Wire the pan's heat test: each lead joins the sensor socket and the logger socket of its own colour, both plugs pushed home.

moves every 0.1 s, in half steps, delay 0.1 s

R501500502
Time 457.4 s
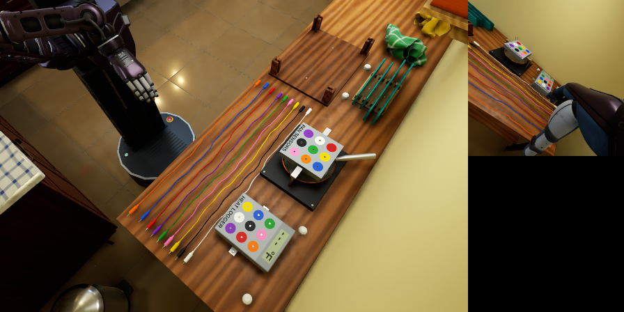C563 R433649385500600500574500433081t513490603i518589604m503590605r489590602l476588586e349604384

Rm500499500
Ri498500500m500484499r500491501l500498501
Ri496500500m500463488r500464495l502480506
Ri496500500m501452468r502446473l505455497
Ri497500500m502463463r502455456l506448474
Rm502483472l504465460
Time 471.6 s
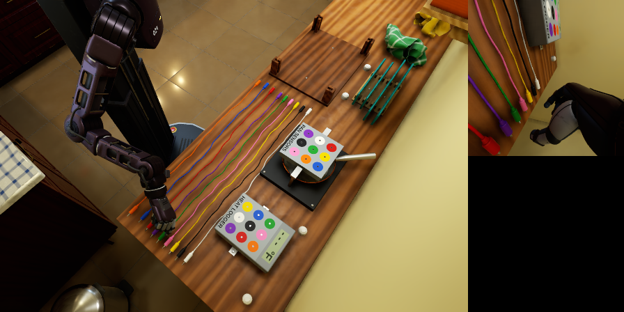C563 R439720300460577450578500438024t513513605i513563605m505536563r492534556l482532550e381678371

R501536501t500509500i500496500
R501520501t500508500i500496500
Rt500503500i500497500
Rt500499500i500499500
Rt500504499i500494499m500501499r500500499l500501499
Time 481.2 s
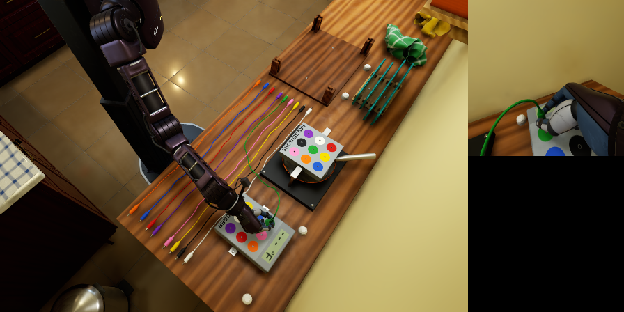C563 R525708303575564518524500403003t512529604i513551605m506538553r492536548l482535543e443683370

Rr500499501
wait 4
R497496503
hold
hold
hold
R499502501504500499500
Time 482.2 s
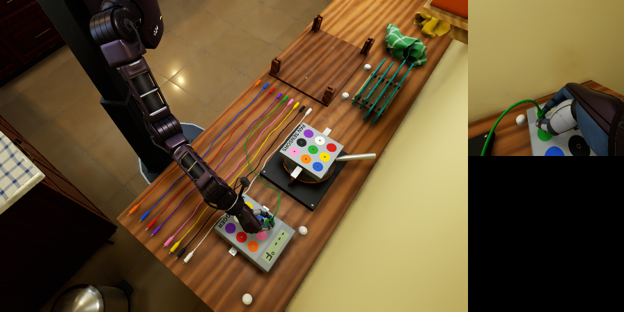C563 R525708304574564518524500403002t513529604i513550606m506537555r492535549l482534544e443683370

R499504501508500497500
R499506501508500497500
R500506503507500498500
R500506503504500499500
R499504501
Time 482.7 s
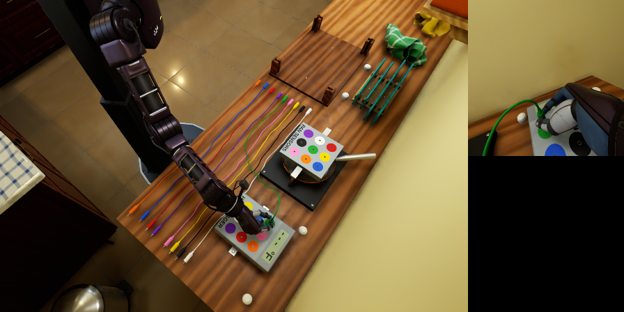C563 R525710304576562522524505403002t513529604i513550606m506537555r492535549l482534544e443682370

R499504501
R499504501
R500506503
R500506503
R500504503
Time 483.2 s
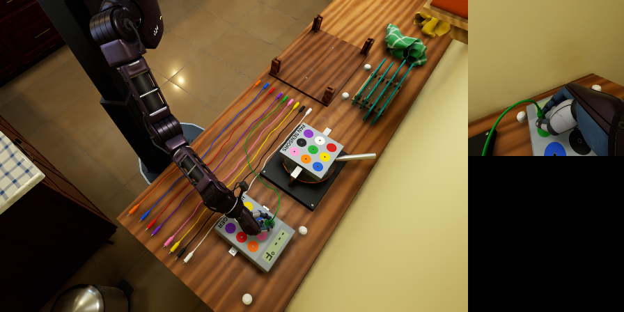C563 R525711303576561522524505403002t513529604i513550606m506537555r492535549l482534544e443682369

R499504501
hold
Rt501506498i501493498
Rt501508497i501492497
Rt500509497i501491497m500501499r499501499
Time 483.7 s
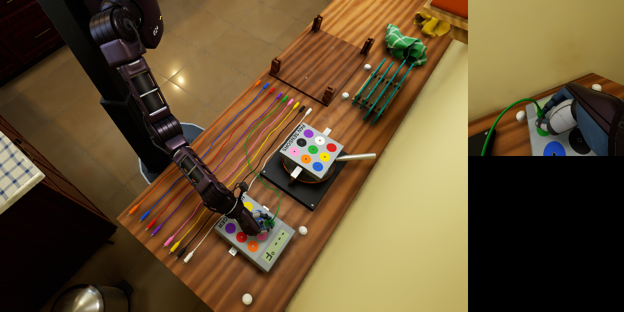C563 R525712303576561522524505403002t514529604i514550606m506537555r492535549l482534544e443682369

Rt501512496i502488495l500501499
Rt501519493i503481492
R499502504t502523491i504478490
R500506503t501516494i502485494m500500499r500500499
R500512503t500513495i500487495
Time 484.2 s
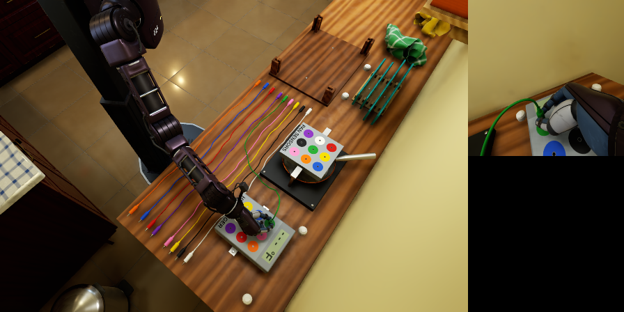C563 R524712304576561522524505403001t514530604i514549605m506538554r491536548l482535543e443682369

R500516503t501515494i502485494
R500514503t501518493i502482492
R501516504t501520492i503481491
R501516504t500522491i503478490
R501514504
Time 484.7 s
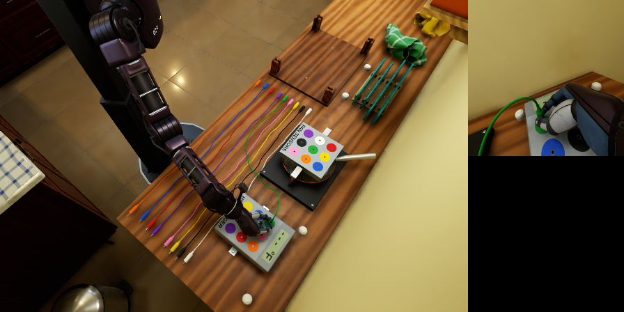C563 R524714303576561522523505403001t516530604i516549605m506538553r491536547l482535543e444681369

Rt499522490
Ri503479490
hold
hold
R500502503
R500492503t499517494i503484494
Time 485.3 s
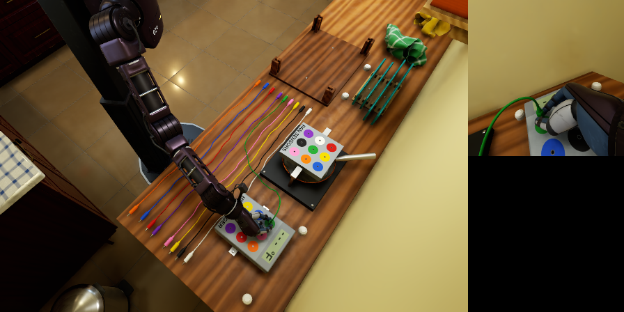C563 R524714303577561521523505403001t515530604i514549605m506538553r491536547l482535543e444681369

R500492503t500506498i501494498
Rt501499500i499501500
R499494501500500500500t502497500i498503500
Rt502495500i499504500
Rt500494500i499506500m500499504r500500501l500499501
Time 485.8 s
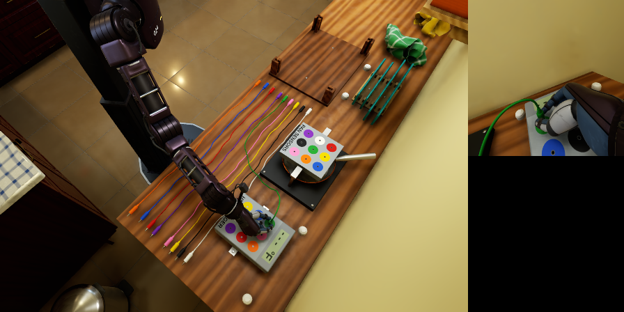C563 R524713303576562522524506403005t515527604i514552605m506538553r491536547l482535543e443682369

Rt498495500m500498506r500498505l500498505
Ri499503500m500499507r500499504
R500498503t498499500m499500505l500499502
R504494504497500506500r500499503l500500501
R510490507495498514500m500500502l501500501
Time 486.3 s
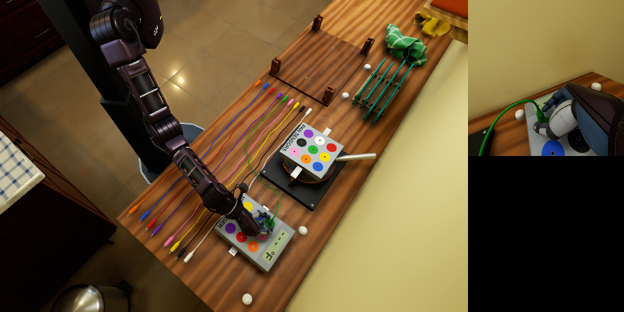C563 R524713303575562522524506403013t513522604i513557605m505536560r491535551l482533547e444682369

R514488508493498521500m500500502r500499503
R516488510491500527500l501500501
R519486515488500530500l500500502
R519488518488498533500r500500501
R517490517488498533500
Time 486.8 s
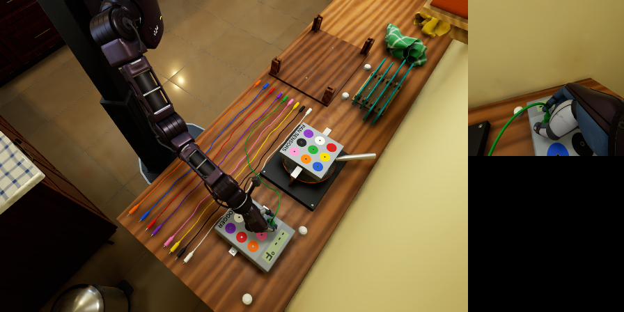C563 R528711305559579517524503403013t513522604i513557605m505536562r491533555l482533549e450679370

R516492515489500528500
R513496515492500520500
R509498514495498514500
R506504511497498509500
R504512507
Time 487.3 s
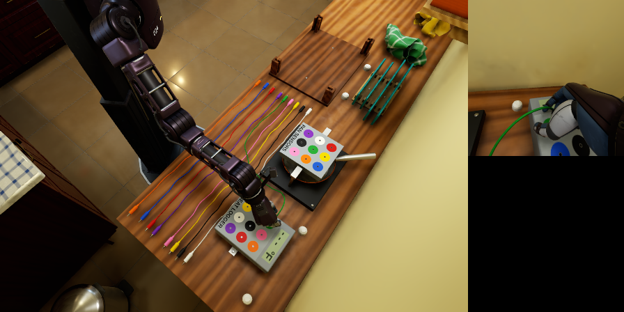C563 R530711308542590511524501403013t513522604i513557605m505537563r491533555l482533550e455676370

R501518504
R499524501500500500500
R496528499
R494532497
R494536500m500501503
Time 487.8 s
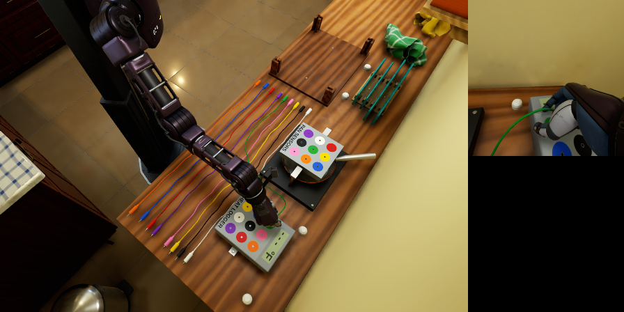C563 R530713307541591509524499403012t513522604i513557605m505536559r491533555l482533550e455675370

R499530501
Rm500502505
Rm500502506
hold
Rm500502507
Rm500502508
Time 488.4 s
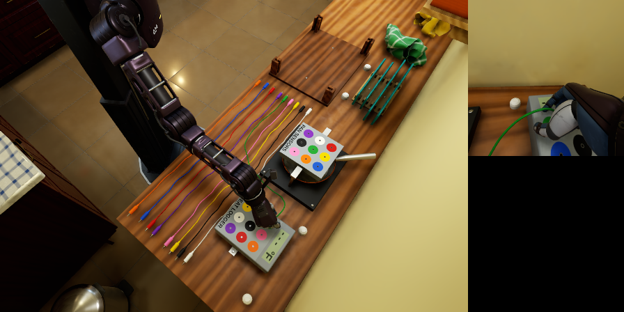C563 R530714307541591509524498403013t513522604i513557605m506537557r491533555l482533550e455675370

hold
R499526504m499501508
R499510504m499501509
R496494501m499501509
R489478492503498500500m499502510
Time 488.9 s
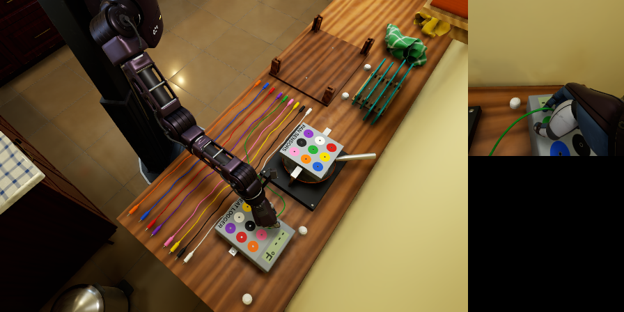C563 R530713307540591509524500403013t513522604i513557605m505537563r491533555l482533550e455675370

R476468482500498503500m499501508
R449466481495494509500
R425472489489488517500i500499500m500499496
R408480497483484523500t500505499i500495499m501499493
R400492503482482527500t500503500i500498500m501499493
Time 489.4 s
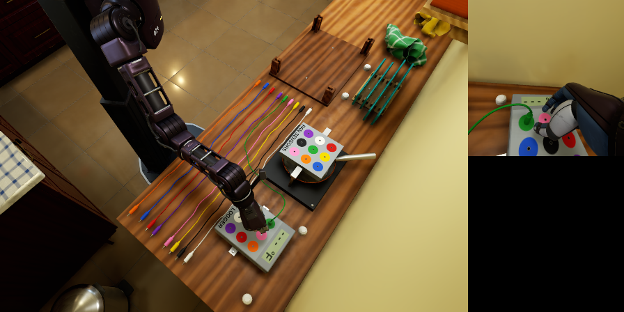C563 R515706303529596505531496405012t513522604i513555605m505537566r491533555l482533550e443679366

R395502505482482527500t500504499i500496499
R395508508484482529500t500500501i500501501
R397510512484482529500t500503499i500496499m500500499
R397512517482482530500t500498500i500502500
R397516523481482529500t500499500
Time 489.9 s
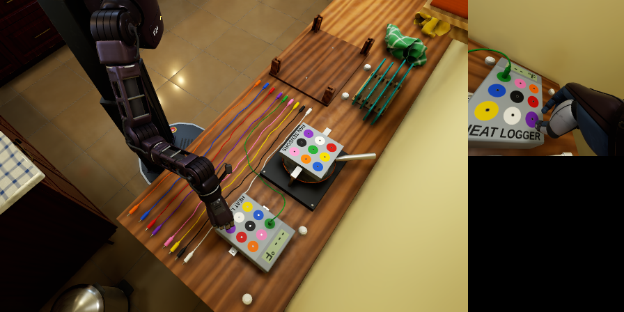C563 R487708305504600491548491413006t513526604i513552605m505537562r491533555l482533550e419684365

R399516524481482529500i499503501
R399518527484484529500
R400520529484484529500
R402522530482482530500
R402522533482482530500
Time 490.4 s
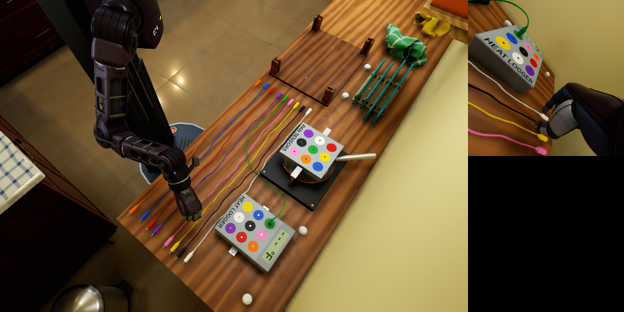C563 R459713311481595473564491424009t513524604i512555606m505537562r491533555l482533550e393685371

R402522533482484530500e404476536
R403524531482484527500
R406526529482484527500
R411526523483484526500
R421526516488488521500
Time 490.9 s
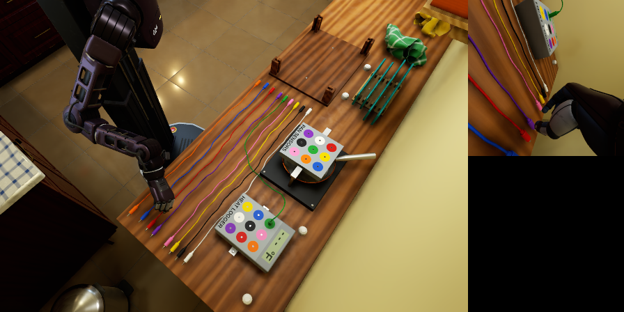C563 R433719318464582454576497435009t513524604i512555606m505537562r491533555l482533550e371678383

R435524507490492516500
R453522497494496509500
R469518489
R487510490
hold
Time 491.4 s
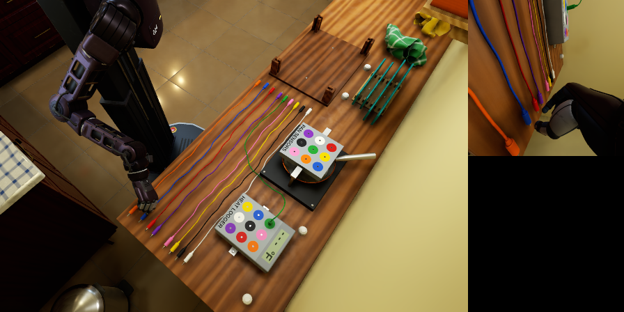C563 R421724316461577449579500439009t513524604i512555606m505537562r491533555l482533550e364674388

R503500503
hold
hold
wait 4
R504500501
R506500500
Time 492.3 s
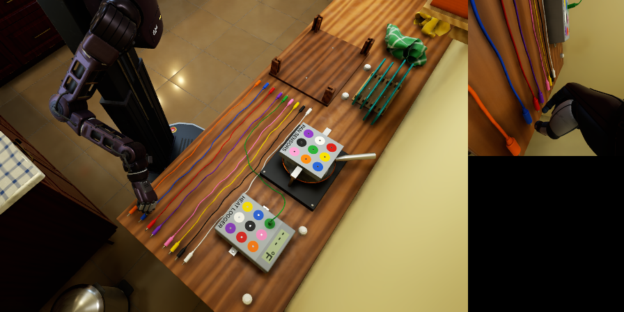C563 R421724316461577450579500438009t513524604i512555606m505537562r491533555l482533550e364674388

hold
hold
hold
R499514501500498500500
R496528499500496500500
R497532500
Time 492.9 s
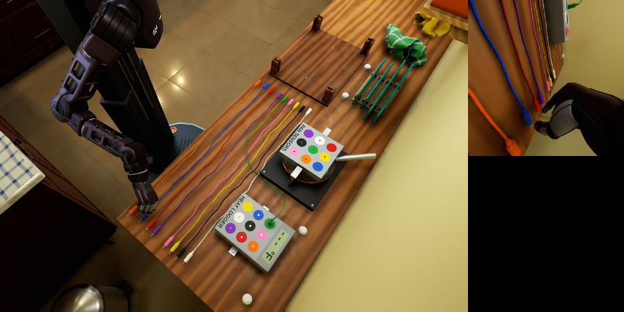C563 R421726316461577449579500439009t513524604i512555606m505537562r491533555l482533550e365675388

R500530500
R501524501
R501518501
hold
hold
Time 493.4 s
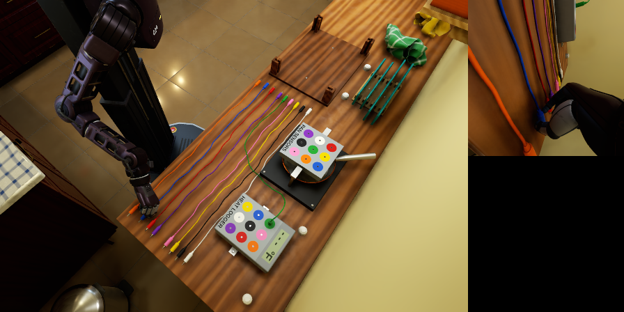C563 R420732316461577449580500440009t513524604i513555606m505537562r491533555l482533550e367678389

Rt500504501i501494500
hold
Rt500505500i501493500
Rt500507499i501492499
Rt500507499i501491499
